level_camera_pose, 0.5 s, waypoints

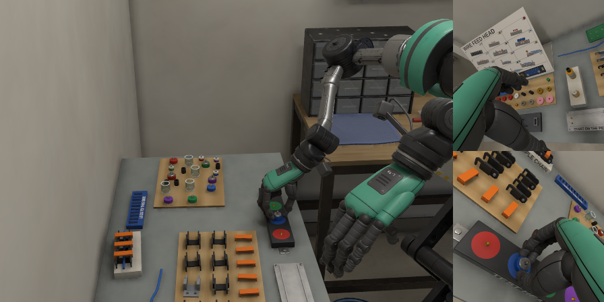R 124 791 1168, 0 100 -1, -100 0 -10, 17, tips 14 28 124, 24 61 126, 7 60 125, -10 43 56, -22 42 51. L 194 506 656, 0 100 0, 90 0 44, 96, tips 15 12 123, 21 -106 124, 4 -106 125, -13 -107 122, -28 -104 102. Base. Camera 827, 0 47 89, 100 0 0
R531698542500600499400500490017t500500500i500500500m500500500r500500500l500500500 L549626414500600500590500544096t500500500i500500500m500500500r500500500l500500500 B500500500

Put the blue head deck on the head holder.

R531698541499600499418500557002t503517495i498489496m500492497r500499500l501500500
